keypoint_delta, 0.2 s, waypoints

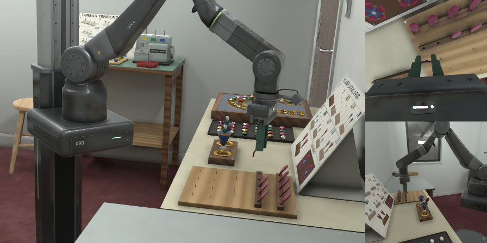R 243 441 1378, 1 100 0, -40 0 -92, 23. Base. Camera 538, 2 27 96, 100 -6 0

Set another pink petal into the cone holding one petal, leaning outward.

R483481553505500489491500510 B500500500
